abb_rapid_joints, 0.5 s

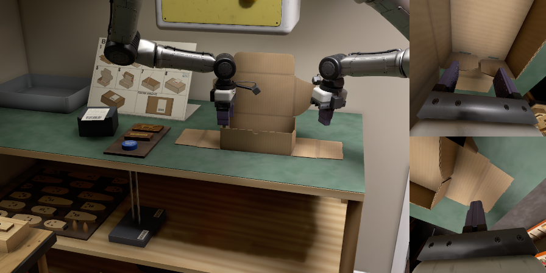R joints 28 49 -70 111 45 -72 20, 360 -221 944, 4 9 -99, 64 -76 -5, 0. L joints 36 31 -83 105 41 -79 -13, 351 97 924, 1 -3 -100, -100 -6 -1, 70. Torso joints 740. Base. Camera -1067 -268 1468, 88 27 -39, 29 -96 -1
T_ROB_R: MoveAbsJ [28.4,49.0,-69.6,111.2,44.8,-71.7,19.8], vmax, fine, tool0;
T_ROB_R: g_MoveTo 0.0;
T_ROB_L: MoveAbsJ [36.3,31.2,-82.6,104.5,40.5,-79.5,-12.5], vmax, fine, tool0;
T_ROB_L: g_MoveTo 70.2;
Set_torso [740.5];
Set_base [0.0,0.0,0.0];

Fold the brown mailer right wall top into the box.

T_ROB_R: MoveAbsJ [22.7,50.3,-64.5,99.0,44.9,-67.5,39.6], vmax, fine, tool0;
T_ROB_L: MoveAbsJ [35.2,31.0,-83.2,103.3,39.7,-78.4,-12.3], vmax, fine, tool0;
T_ROB_L: g_MoveTo 71.6;
